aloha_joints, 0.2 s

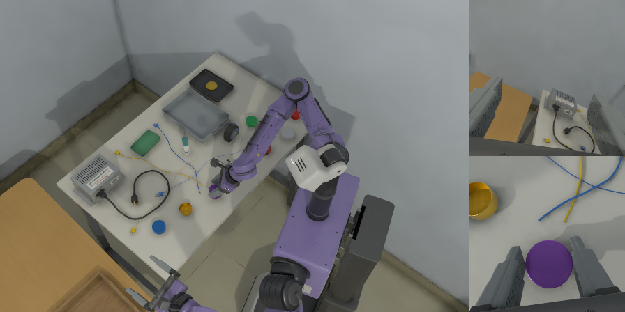R joints 102 54 59 133 24 69 62, 462 -131 45, 55 15 -82, 26 -97 0, 51. L joints 141 128 73 144 70 50 9, 432 373 379, 97 -25 -7, -23 -94 25, 94. Torso joints 696. Base. Camera 5 712 1669, 23 -52 -83, -92 -39 -1
[2.468, 2.240, 1.273, 2.507, 1.221, 0.881, 0.149, 1.00, 1.777, 0.935, 1.036, 2.327, 0.423, 1.213, 1.077, 0.54, 0.696, 0.000, 0.000, 0.000]

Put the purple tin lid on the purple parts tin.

[2.468, 2.240, 1.273, 2.507, 1.222, 0.881, 0.149, 1.00, 1.761, 0.928, 1.030, 2.319, 0.402, 1.206, 1.090, 0.43, 0.696, 0.000, 0.000, 0.000]
